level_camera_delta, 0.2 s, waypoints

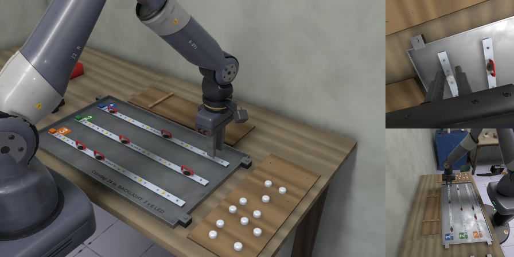R 60 598 825, 0 100 1, -61 1 -79, 24. Base. Camera 640, 0 55 84, 100 -1 0

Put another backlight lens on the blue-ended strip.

R533497458500500500500 B500500500
